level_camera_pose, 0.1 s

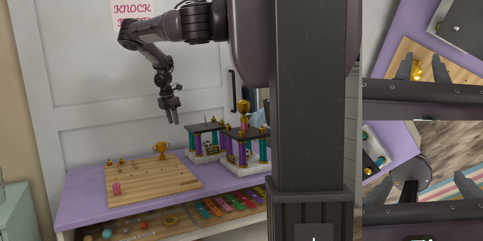R 494 124 1094, 0 100 0, 99 0 -12, 110. L -62 279 1320, 13 99 11, 65 0 -76, 34. Base. Camera 459, -2 21 98, 100 9 0
R623531524500600500599500488110 L484570580513599511565500424034 B500500500

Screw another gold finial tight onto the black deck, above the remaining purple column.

L475573579513598515576500435034
